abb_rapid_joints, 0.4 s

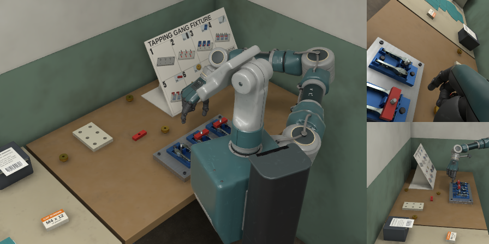R joints 102 45 -108 92 135 -59 -68, 520 -75 107, 2 5 -100, -17 98 4, 47, tips 15 4 124, 15 89 126, 6 44 73, -10 40 62, -21 39 56. Torso joints 603. Base. Camera -713 475 1159, 72 -30 -62, -38 -92 0
MoveAbsJ [102.3,44.9,-108.4,92.1,134.5,-59.4,-68.4], vmax, fine, tool0;
g_MoveTo 47.4;
Set_thumb [14.7,4.3,124.3];
Set_index [14.7,89.4,125.6];
Set_middle [6.1,44.1,72.6];
Set_ring [-9.7,40.3,62.2];
Set_little [-21.4,39.1,56.2];
Set_torso [603.3];
Set_base [0.0,0.0,0.0];

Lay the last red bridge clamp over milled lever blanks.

MoveAbsJ [102.1,44.5,-108.3,91.4,134.3,-59.0,-67.9], vmax, fine, tool0;
g_MoveTo 47.9;
Set_thumb [14.6,4.1,124.3];
Set_index [14.7,89.7,125.6];
Set_middle [6.1,43.6,74.0];
Set_ring [-9.7,40.2,65.8];
Set_little [-21.5,39.0,59.3];
Set_base [0.0,0.1,0.0];
